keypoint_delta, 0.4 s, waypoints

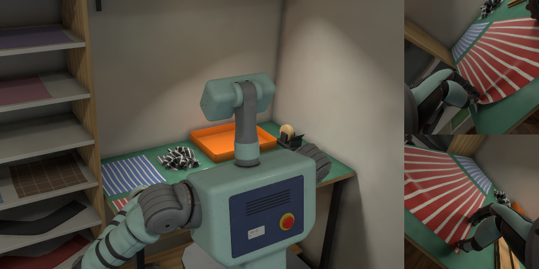R -20 1000 1396, 0 100 1, -48 -1 87, 43, tips 12 10 105, 17 64 105, 3 66 105. L -204 999 1298, -1 100 1, 48 2 -88, 0, tips 10 -36 102, 18 -39 104, 7 -45 106. Base. Camera 1013, 1 44 90, 100 -2 0

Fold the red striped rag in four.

R500503501489500520509500483t501512499i500496500m500494500 L500501500500500501500500501t506479490i497515492m497512494 B500500500
